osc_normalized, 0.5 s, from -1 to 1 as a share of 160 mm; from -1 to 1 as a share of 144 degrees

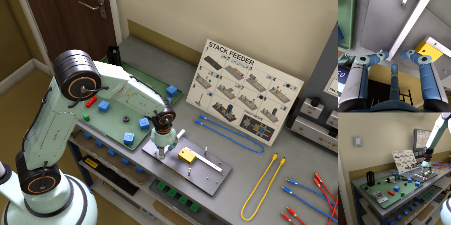R 363 -212 960, 1 0 -100, -7 -100 0, 31, tips 0 -23 146, 20 12 147, -20 12 146. Base. Camera -181 -621 2104, 49 35 -80, 57 -82 -1

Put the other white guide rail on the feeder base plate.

[0.005, 0.002, -0.158, 0.003, 0.002, 0.000, 0.57, 0.000, 0.000, 0.000, 0.000, 0.000, 0.000, 0.000, 0.000, 0.000, 0.000, 0.000, 0.000]
